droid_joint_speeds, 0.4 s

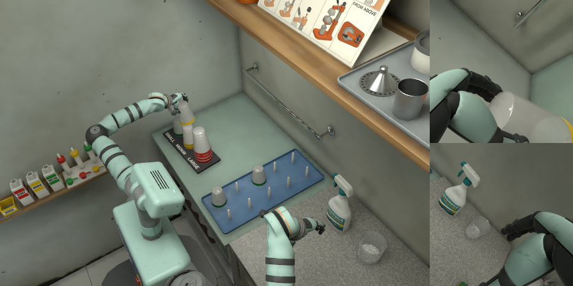R joints 111 95 -56 112 139 -116 85, 410 -297 439, 0 0 -100, 100 0 0, 81, tips 13 -10 103, 18 89 104, 3 90 105. L joints 100 125 -98 102 84 -46 53, 426 638 275, 27 15 -95, -82 -48 -31, 53, tips 13 -6 105, 18 -71 105, 3 -71 105. Torso joints 255. Base. Camera 5 -737 1478, 26 64 -72, 87 -48 -12

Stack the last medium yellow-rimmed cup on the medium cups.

[0.00, 0.00, 0.00, 0.00, 0.00, 0.00, 0.00, 0.00, 0.000, 0.000, 0.000, 0.000, 0.000, 0.000, 0.000, 0.000, 0.000, -0.09, 0.00, -0.11, 0.05, -0.24, 0.17, 0.19, 0.53, 0.000, 0.000, 0.000, 0.000, 0.000, 0.000, 0.000, 0.000, 0.000, 0.000, 0.000, 0.000, 0.000]
